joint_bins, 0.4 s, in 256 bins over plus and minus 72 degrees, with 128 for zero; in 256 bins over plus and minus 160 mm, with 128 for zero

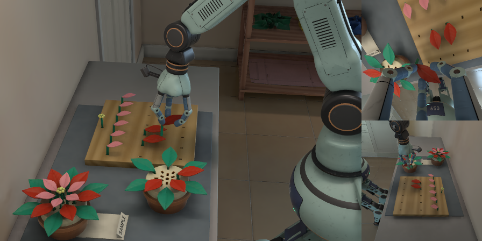R joints 16 12 117 15 38 114, 416 -87 179, 12 9 -99, -77 -62 -16, 34, tips 0 -20 147, 24 14 147, -23 14 147. Torso joints 254. Base. Camera 318 1021 976, 5 -81 -59, -100 -7 2

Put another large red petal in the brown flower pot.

112 122 140 131 123 109 35 128 128 128 128 128 128 128 128 128 128 128 128 128
